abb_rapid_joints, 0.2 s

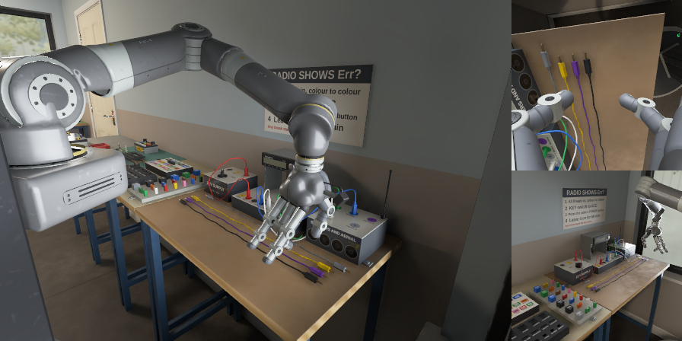R joints 7 71 -70 113 -77 -79 -56, 322 -421 980, 4 2 -100, -80 60 -2, 65, tips 0 -45 170, 30 123 159, 0 43 172, -30 122 160. Torso joints 916. Base. Camera -263 -508 1323, 90 32 -29, 34 -94 1
MoveAbsJ [7.3,70.7,-70.0,112.9,-77.0,-79.2,-55.9], vmax, fine, tool0;
g_MoveTo 64.6;
Set_thumb [0.0,-45.0,169.7];
Set_index [30.3,122.9,158.7];
Set_middle [0.0,42.9,172.3];
Set_ring [-30.3,121.8,159.6];
Set_torso [916.4];
Set_base [0.0,0.0,0.0];

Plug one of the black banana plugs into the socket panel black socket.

MoveAbsJ [8.2,75.3,-67.3,111.9,-74.3,-76.0,-65.4], vmax, fine, tool0;
g_MoveTo 65.0;
Set_thumb [0.0,-45.0,169.3];
Set_index [30.3,125.3,156.3];
Set_middle [0.0,42.6,172.3];
Set_ring [-30.3,125.4,156.0];
